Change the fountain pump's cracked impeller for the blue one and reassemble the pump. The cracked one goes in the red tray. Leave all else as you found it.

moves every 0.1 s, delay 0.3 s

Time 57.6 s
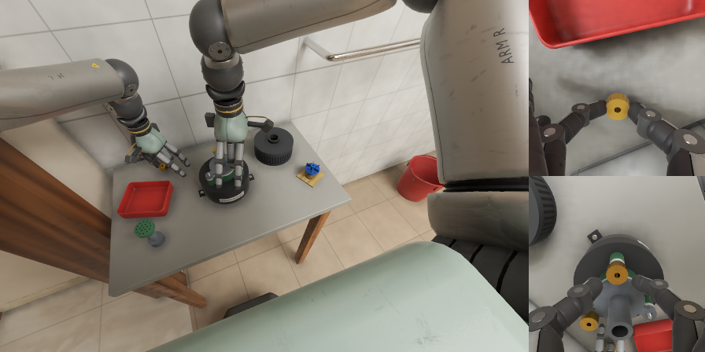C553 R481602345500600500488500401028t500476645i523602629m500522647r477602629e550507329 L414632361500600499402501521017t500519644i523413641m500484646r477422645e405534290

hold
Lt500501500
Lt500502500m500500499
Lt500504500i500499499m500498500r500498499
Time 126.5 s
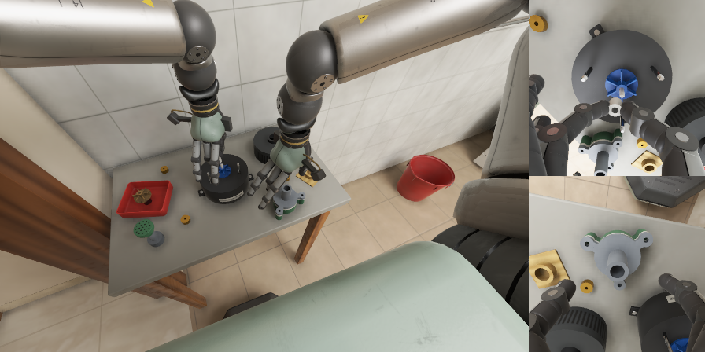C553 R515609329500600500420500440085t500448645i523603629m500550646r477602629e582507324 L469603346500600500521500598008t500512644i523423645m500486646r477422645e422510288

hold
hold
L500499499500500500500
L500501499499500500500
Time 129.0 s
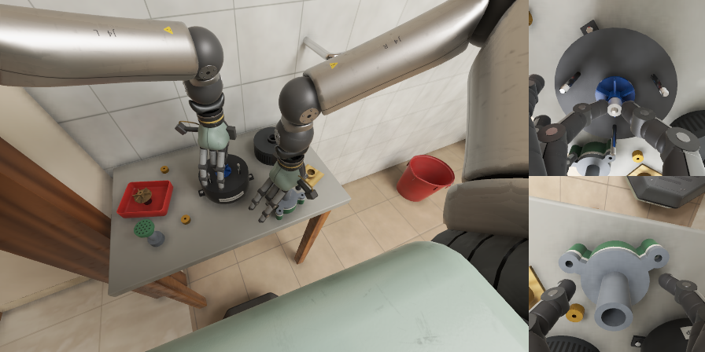C553 R515628329501600500420501440085t500448645i523603629m500550646r477602629e578519332 L469611347500600498518502598011t500513645i523423645m500484647r477422645e424516292

Rm500495500 Li500486492m500492500r500485491
R499499499t500496500m500495500 Lt500507500i500482489m500495500r500481488
Rm500495500 Li500485491m500499500r500484489
Rm500495500 Li500491494r500489492
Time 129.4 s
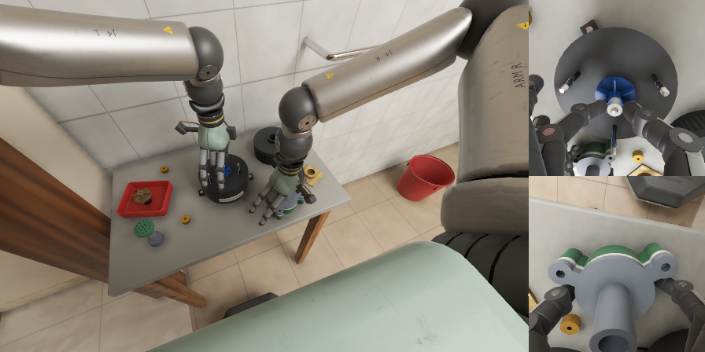C553 R515632329500600500420500440075t500453645i523603629m500546646r477602629e578522333 L469611347500600498518502598016t500516645i523421644m500482646r477420644e424516292

Rm500495500 Li500493495r500494495
Rt500502500m500499500
Rt500507500i500498502m500493499r500498502 Li500496497
Rt500514499i500494505m500483497r500496504 Lr500499499
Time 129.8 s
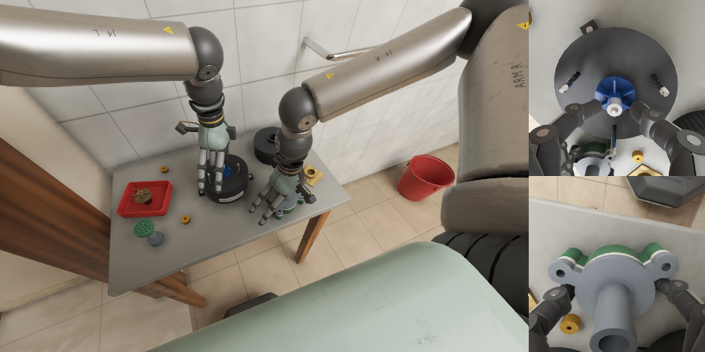C553 R515632329500600500420500440073t500450645i523603629m500541646r477602629e578522333 L469611347500600498518502598027t500523645i523402633m500478646r477401632e424516292

Rt500521498m500472494r500494505
Rt500521498i500494505m500472494r500494505
Rt500522498i500494505m500471493r500494505
R499496498i500494505r500494505
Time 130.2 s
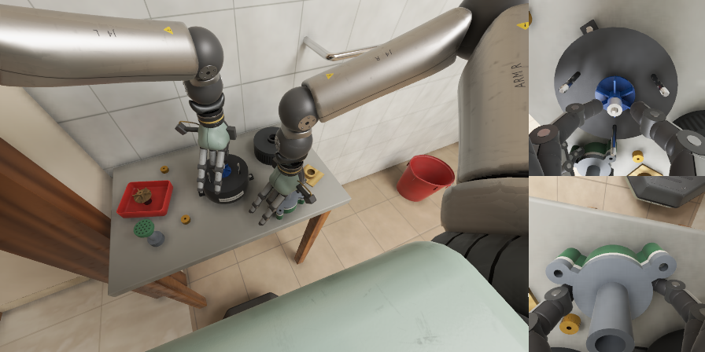C553 R515632329500600500420500440068t500452645i523601631m500538646r477601630e578522333 L469611347500600498518502598027t500523645i523398630m500478646r477398630e424516292

R499493499i500493505r500493505
R500488499
R500485499
R500486499i500497502m500470492r500496502
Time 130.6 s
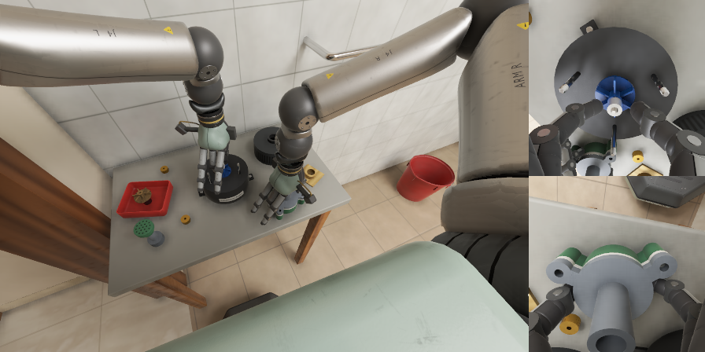C553 R515631329500600500420500440066t500454645i523594636m500537646r477595636e578522333 L469611347500600498518502598027t500523645i523398630m500478646r477398629e424516292

R500491499i500496502r500495503
R499495499
R499497499r500495503
Ri500497502
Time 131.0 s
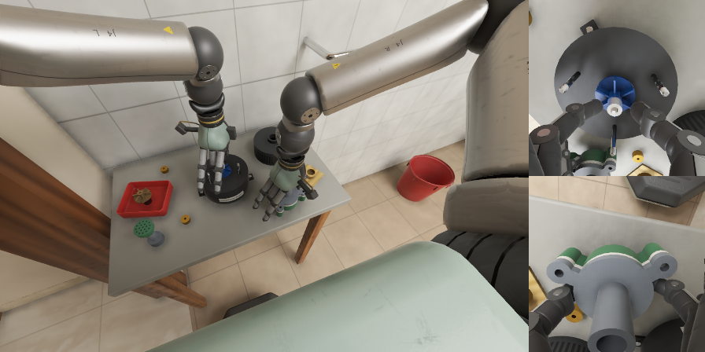C553 R515626329500600500420500440066t500454645i523589640m500537646r477588640e579520331 L469611347500600498518502598027t500523645i523398630m500478646r477398629e424516292

Ri500496502r500498501
hold
hold
L499499498
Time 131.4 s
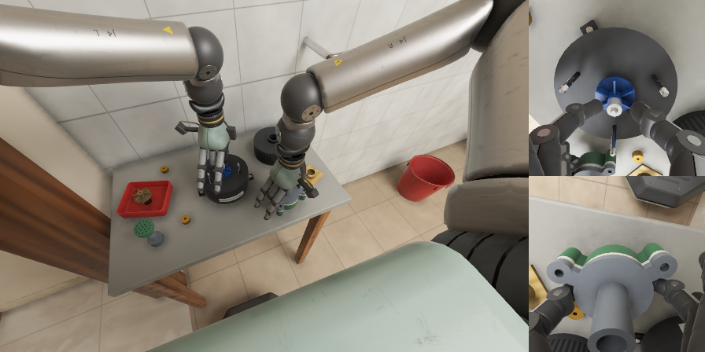C553 R515625329500600500420500440066t500454645i523585642m500537646r477583643e579519331 L469611347500600498518502598027t500523645i523398630m500478646r477398629e424516291

Ri500498501r500499500
L499499498
hold
Rr500497501
hold
R499497499500501500500 L499496499t500504500m500496500
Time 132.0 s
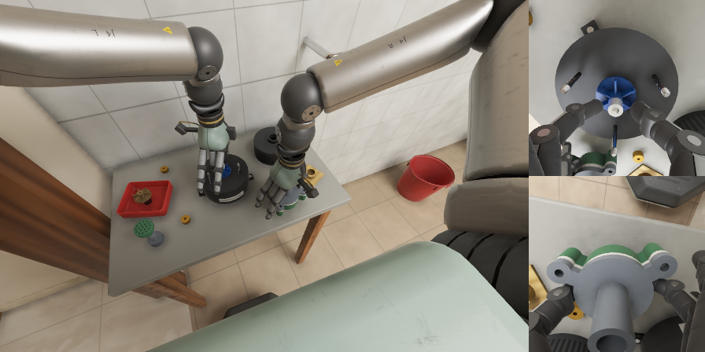C553 R515625329500600500420500440066t500454645i523579645m500537646r477581644e579519331 L469611347500600498518502598027t500523645i523398630m500478646r477398629e424516291

R499494499500502500500 L499489499
R499489499500503499500 L497482499500497500500
R499483499500503499500 L494476500500490500500
R496477500501503500500 L487477501500485501500e499488494
R493473501500503500500 L480483503500483501500e497487493
R490472502500503500500 L471492506501482500500e491494495
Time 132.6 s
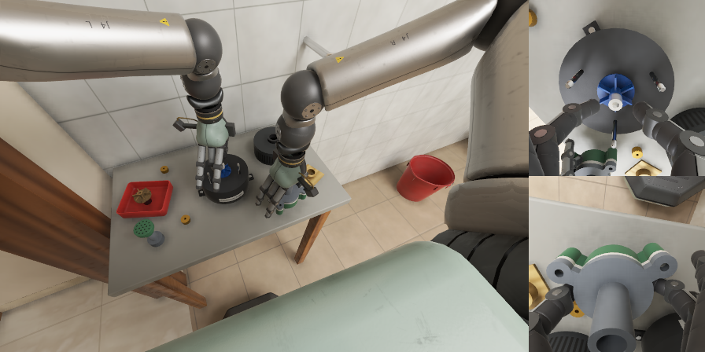C553 R515623329500600500418500442066t500454645i523579645m500537646r477579645e580518330 L469608347500600498517502599033t500526645i523398630m500475646r477398629e424514290

R487473503500503500500 L464500509501481500500
R484475504500503500500 L460507509500481500500
R482477506500503499500 L461511509500482500500
R479480507500503499500e480487499 L463515508500482501500
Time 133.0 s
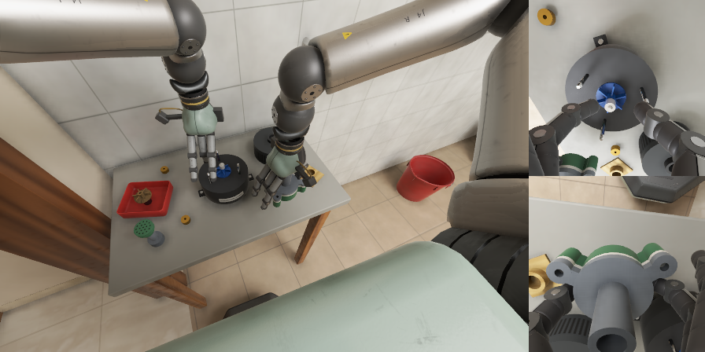C553 R512613330500600500416500446066t500454645i523579645m500537646r477579645e579513328 L461601349500600498492502600035t500527645i523398630m500474646r477398629e421510288

R476481508500503500500e477488499 L464516508501482501500
R472483509e474491501 L464518508501482501500
R469485509500502500500e471493502 L465519508500482500500
R468488510500503500500e468495502 L466521508500482500500
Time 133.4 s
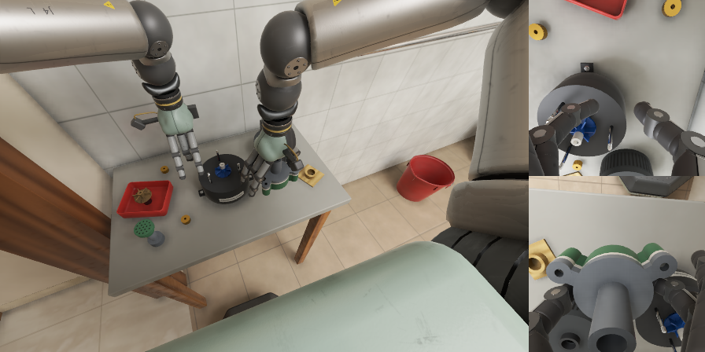C553 R505603333500600500414500450066t500454645i523579645m500537646r477579645e574507327 L444605353500600498465502594035t500527645i523398630m500474646r477398629e414514287

R466491512500503500500e466497502 L466522507501482501500
R466494512501503500500e465500502 L468523507501482501500
R465496511501503500500e464502501 L470524507501482500500
R467500511500503501500e465504501 L476522505501482500500
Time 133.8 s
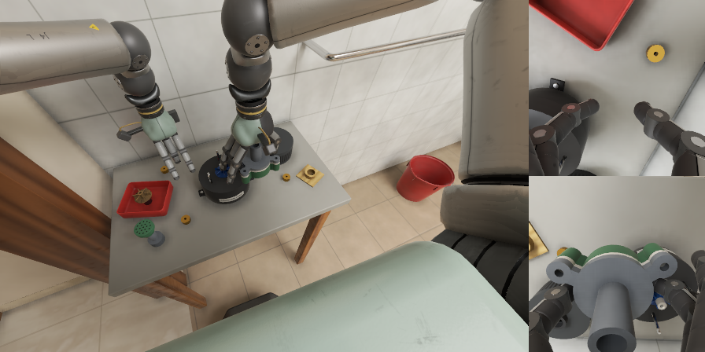C553 R492597338500600500412500453066t500454645i523579645m500537646r477579645e562504327 L429614358500600499440501580035t500527645i523398630m500474646r477398629e408522288

R469503510500503501500 L485517502501482501500
R475505508500503500500 L494510500500486501500
R482507506501503500500 L498504499
R490508503
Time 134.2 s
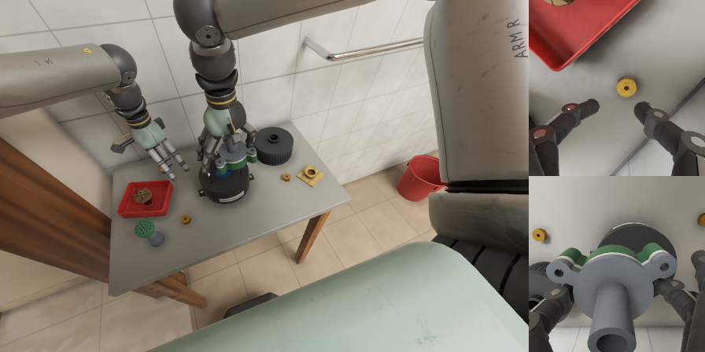C553 R477596344500600500410500457066t500454645i523579645m500537646r477579645e547504327 L416624361500600500421501561035t500527645i523398630m500474646r477398629e405530289

R496507501500501501500 L502499499501500500500
R499504499
hold
R501499499
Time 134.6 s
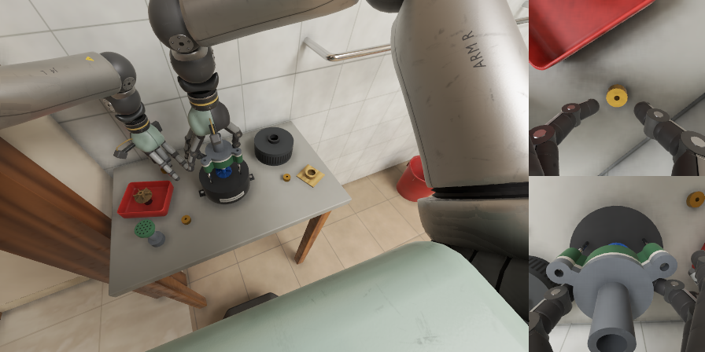C553 R469599347501600500408501460066t500454645i523579645m500537646r477579645e538507327 L414627361500600499414500551035t500527645i523398630m500474646r477398629e405533290

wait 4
L501498499
hold
hold
L501499498
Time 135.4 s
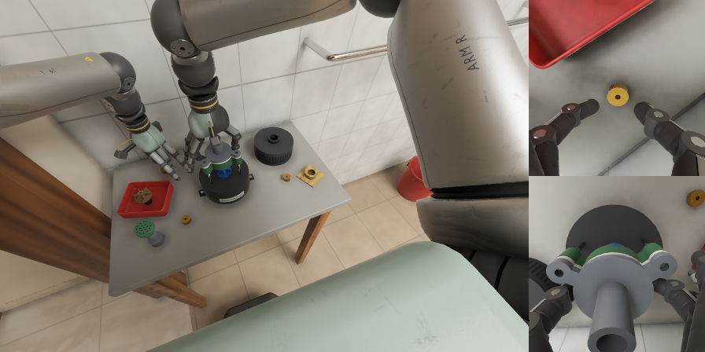C553 R468601347500600500408500461066t500454645i523579645m500537646r477579645e537508328 L415627361500600500414500551035t500527645i523398630m500474646r477398629e404533289

hold
R501499499
R501501499
R501503499
R501504499
R501504499
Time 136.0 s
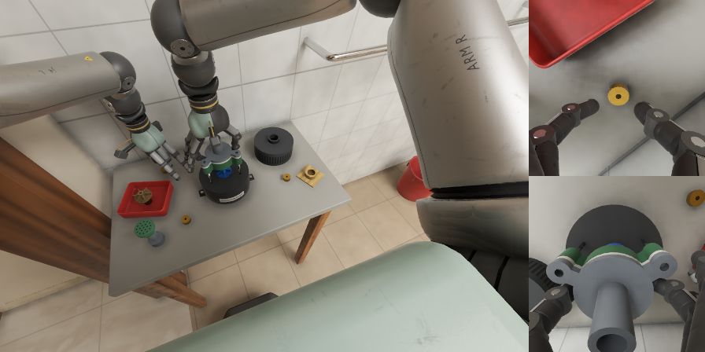C553 R468601347500600500408500461066t500454645i523579645m500537646r477579645e537508328 L415627361500600500414500551035t500527645i523398630m500474646r477398629e404533289

R501504498
R501504498
R501504499
R501505499
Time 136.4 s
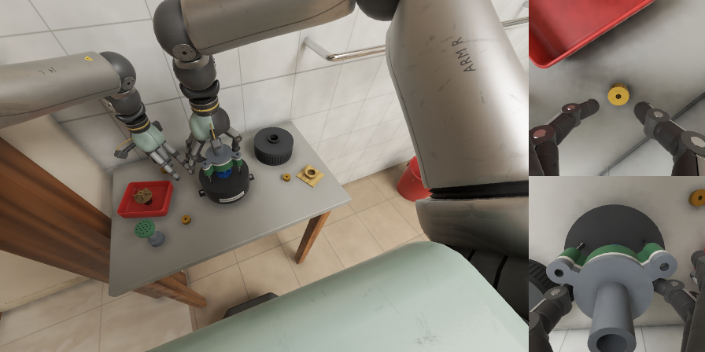C553 R468603347500600500408500461066t500454645i523579645m500537646r477579645e537509328 L415627361500600500414500551035t500527645i523398630m500474646r477398629e404533289

R500505499
R500504499
R501504499
R501504499
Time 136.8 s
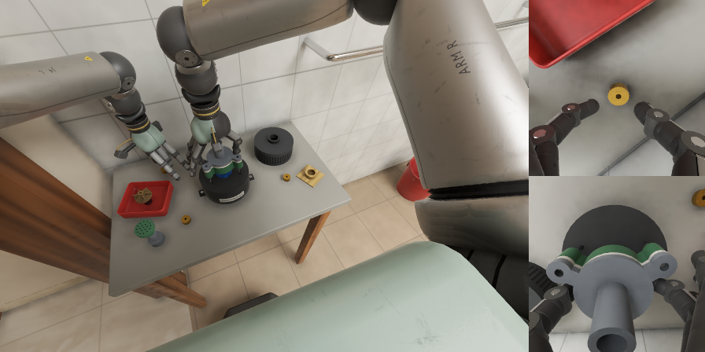C553 R469605347500600500408500461066t500454645i523579645m500537646r477579645e537511329 L415627361500600500414500551035t500527645i523398630m500474646r477398629e404533289

R501504499
R501504499
R501505499
R500505499
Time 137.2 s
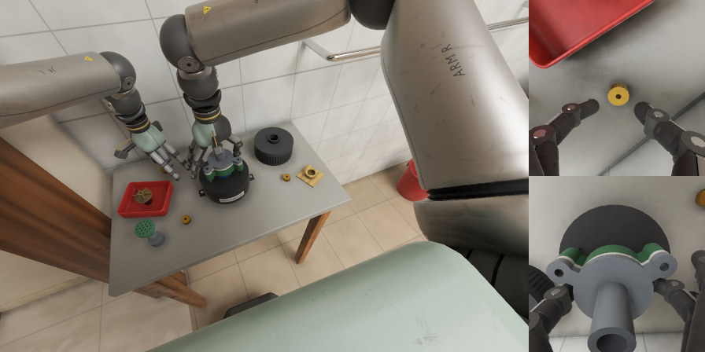C553 R469608347500600500408500461066t500454645i523579645m500537646r477579645e537512330 L415627361500600500414500551035t500527645i523398630m500474646r477398629e404533289

R500504499
R501504499
R501504499
R501505498
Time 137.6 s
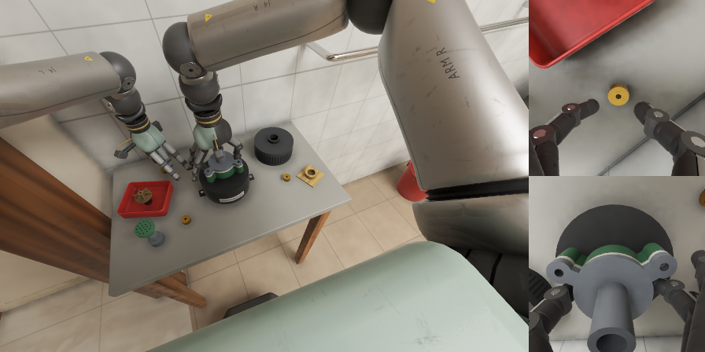C553 R469610347500600500408500461066t500454645i523579645m500537646r477579645e537513331 L415627361500600500414500551035t500527645i523398630m500474646r477398629e404533289

R501505498
R501503499
hold
hold
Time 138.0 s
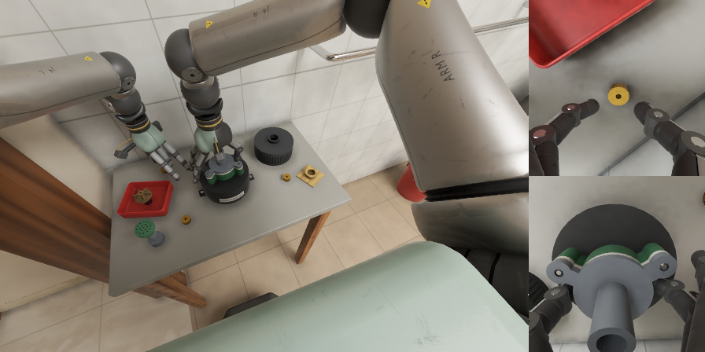C553 R469613347500600500408500461066t500454645i523579645m500537646r477579645e536515331 L415627361500600500414500551035t500527645i523398630m500474646r477398629e404533289

hold
R500499499t500511499m500485498 L500504498
R500499499500499500500t500499500m500499500 L500509498
Rm500501500 L500513498
L500513499t500498500m500501500
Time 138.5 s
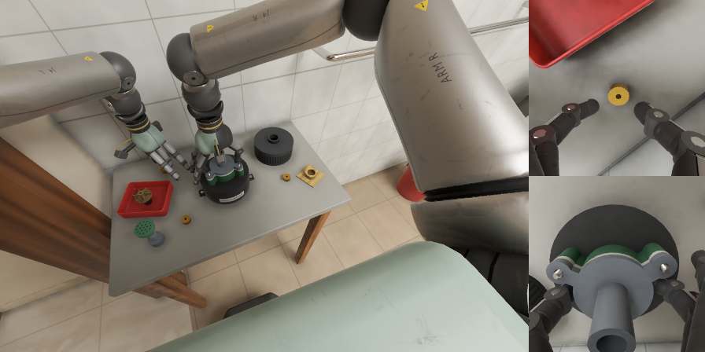C553 R469614347500600500408500461066t500454645i523579645m500537646r477579645e536516332 L415627361500600500414500551035t500527645i523398630m500474646r477398629e404533289

Rt500500501m500501500 L500510499t500495500m500505500
Rt500499500 L500504499500500500500
Rt500496501m500503500 L501500498t500495500m500505500
R501498499m500503500 L501499498t500495500m500505500
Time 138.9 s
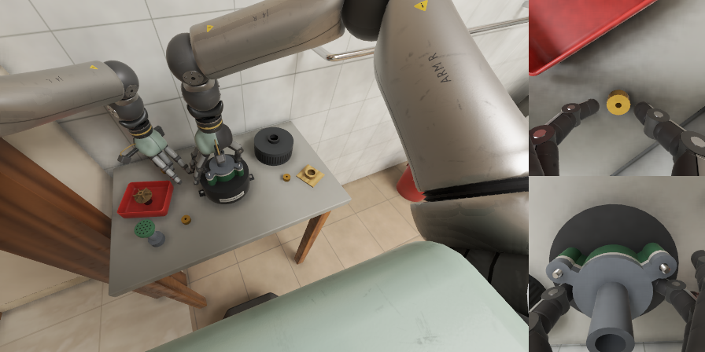C553 R469614347500600500408500460070t500452645i523579645m500539646r477579645e536516332 L415632361500600500414500551035t500527645i523398630m500474646r477398629e404536290

R501493499i500502499r500502499 Lt500495500m500505500
R501485499t500496499i500512493m500505500r500512494e500491495 Lt500495500m500505500
R502472499500498500500t500495499i500517490m500508500r500517490e501484492 Lt500498499m500504499
R503462499500495500500i500517489m500508500r500516490e503479490 Lt500491497i500502501m500514495r500503503
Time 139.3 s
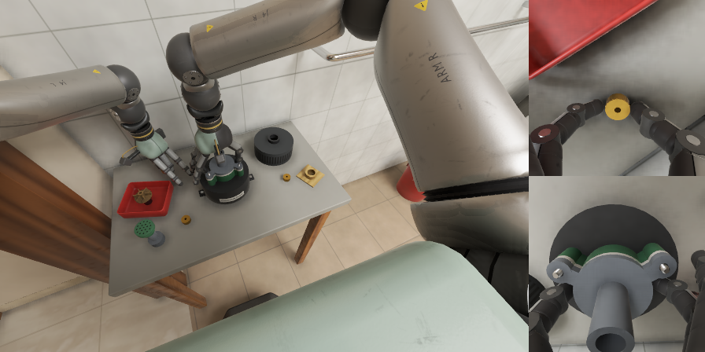C553 R469614347500600500408500460075t500449646i523579645m500541646r477579645e536515331 L415634361500600500414500551024t500522645i523398630m500480646r477398629e404537290

R508462500500493500500i500511492r500512491e507479490 Lt500485494i500505504m500524489r500505504
R513467501500491500500t500495499i500508493m500497500r500510492 Lt500483492i500507506m500526487r500506505
R522474503500490500500t500499499m500492500 Lt500482493i500506505m500526488r500506505
R530482503500489500500t500504499m500489500 L501498499i500504503r500506505
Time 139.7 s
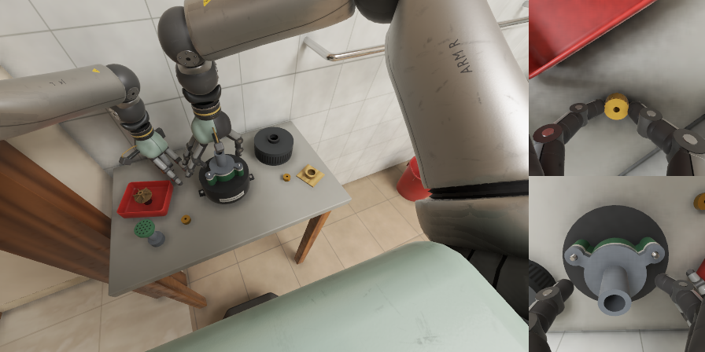C553 R469603347500600500410500457085t500445645i523594636m500548647r477593637e538509328 L415633361500600500414500551020t500520645i523399631m500482647r477398629e404537290

R538494504500489500500t500509500m500488500 L501493499i500504503r500507505
R543504505500490500500t500511500m500488500 L501487499t500483493r500507504
R546514505500490499500t500512500m500488500e535504501 L501484499r500507504
R546521505500489499500t500511500m500489500e535507501 L500485499i500502501r500507504
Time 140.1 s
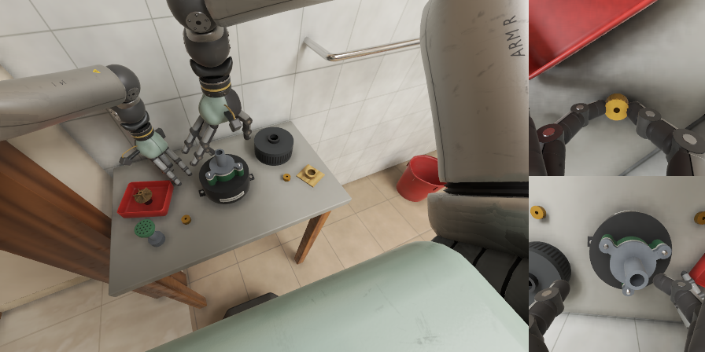C553 R478592348500600500417500444083t500443645i523599633m500543646r477602630e547502325 L415634361500600500414500551017t500518644i523407637m500483646r477405635e404537290

R544528505500489500500t500510500m500495500e534512503 L500491498r500507504
R542533504500490500500t500509500m500495500 L500496499r500507504
R537536503500490500500t500509500 Li500502501r500507504
R532538503501489500500t500511500m500498500e525529509 Li500504502
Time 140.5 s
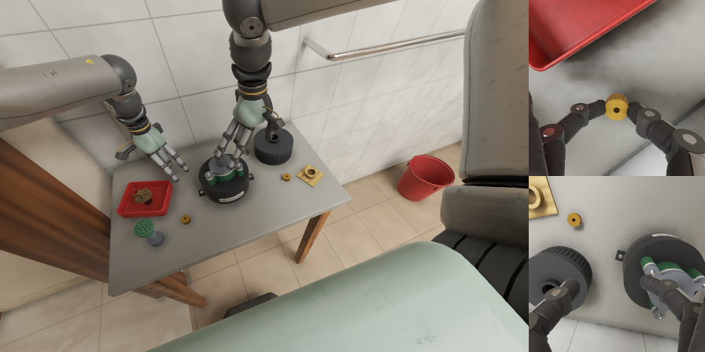C553 R496597350500600500427500431058t500454645i523599633m500530647r477602629e563502326 L414628361500600500414500551017t500518644i523411640m500483646r477413640e403534289

R526540502501489500500t500511500e519532511
R519538501500490500500t500504499i500503497m500493498r500499501e514534511 Li500504502
R511530500500490500500t500501500i500504497m500499500r500501500e506526509 Li500504502
R504519500501490500500t500502500m500501500e499516506
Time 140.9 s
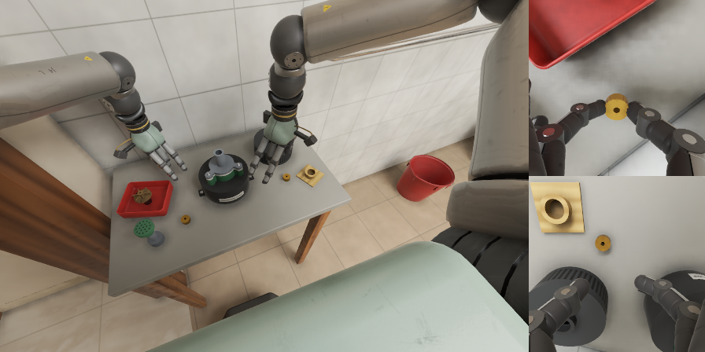C553 R513613352500600500439500421044t500464645i523599632m500526647r477602629e577512328 L414627361500600500414500551017t500518644i523413641m500483646r477421645e404533289

R501508499m500499500e497506503 Li500504502
R500501498500498500500t500509498i500499500m500488496r500497503
Rt500502500i500501499m500501500r500500499
Rt500501500m500504501
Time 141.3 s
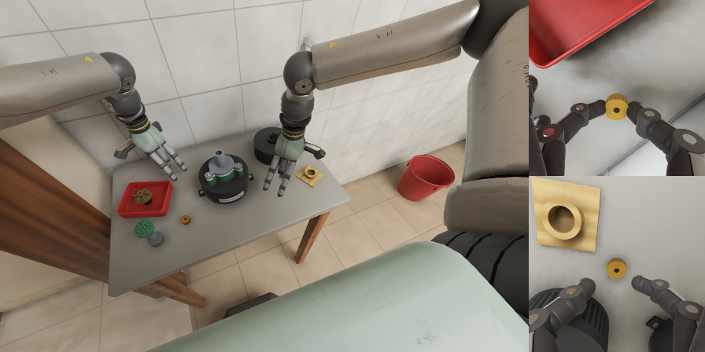C553 R519627353500600500452500412037t500469645i523601631m500523646r477603629e581522331 L414627361500600500414500551017t500518644i523418643m500483646r477422645e403533289

Rt500499501r500502498
R499499499r500504496
R498499499r500504496
R498499499 L499499498
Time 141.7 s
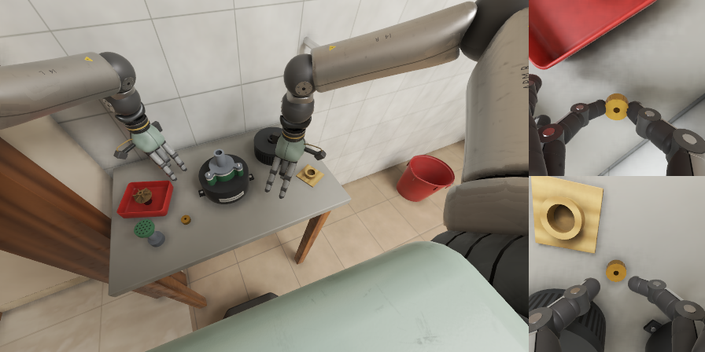C553 R519627353500600500454500411030t500473644i523602629m500521645r477600632e581523332 L414627361500600500414500551017t500518644i523420644m500483646r477422645e403533289

hold
hold
hold
R500504499r500504496 L500493498500496500500
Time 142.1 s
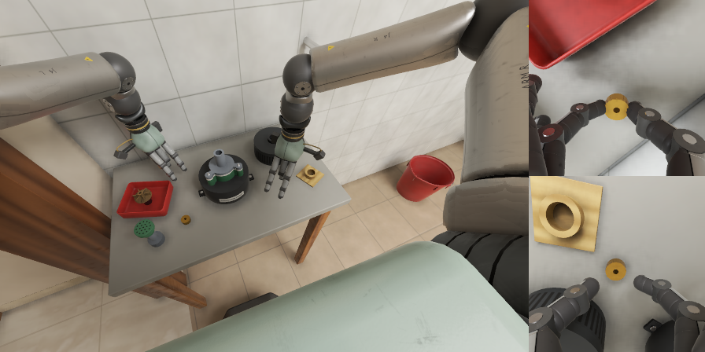C553 R518627353500600500454500411034t500473645i523603629m500525646r477599632e581523332 L414627361500600500414500551017t500518644i523420645m500483646r477422645e403533289

R500510499 L501485498500492500500
R501514499 L504475497500490500500i500502500
R500515499t500502500m500499500 L507467495500490500500
R500511498t500505500m500496500r500504496 L512462492500491500500e506474495
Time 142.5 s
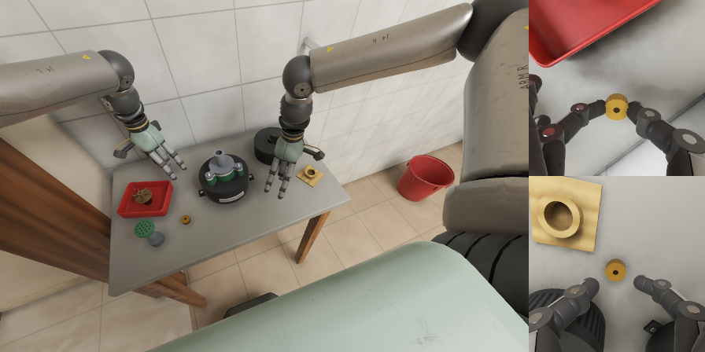C553 R518628353500600500454500411034t500473645i523603629m500525646r477599633e581523332 L414625361500600500412500547017t500518644i523420645m500483646r477422645e403533289

R500505499e498508503 L516462489500491500500e509468493
R500501499t500505500m500496500e499507502 L522462487500490500500e508470492
Rt500505500m500496500 L527465484500490500500e509473493
Rt500505500m500496500 L532469481499490500500e509475492
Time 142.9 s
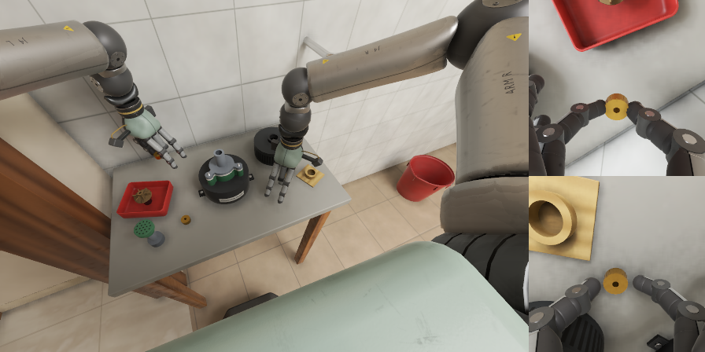C553 R518634353500600500454500411030t500475645i523603629m500523646r477598633e580526333 L418612359500600500406500534017t500518644i523422645m500483646r477422645e403525287

Rt500505500m500496500 L536472479499491500500e510475491
Rt500500501m500495500 L540477478500491500500e510479492
Rt500505498i500498502m500491497r500503497 L542483477500490500500e511481493
Rt500512495i500494505m500481492r500501500 L540491477500490499500e511486496
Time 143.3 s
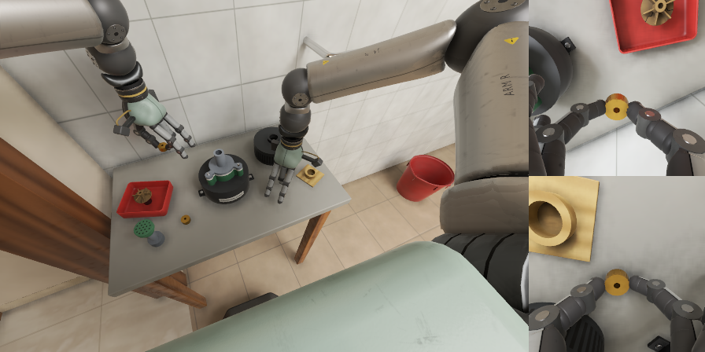C553 R518634353500600500454500411022t500480645i523603629m500519646r477598633e580528334 L430598352500600500402500520017t500518644i523422645m500483646r477422645e406512282

R500499499t500518492m500474488r500497502 L539496477500491499500
R500494499i500494505m500475488r500495504e502502500 L534504480499491500500
R499487499t500518493i500494505m500474488r500494505e502499499 L529511483499490500500
R500485499i500494505r500493505e501495498 L522518487500490499500
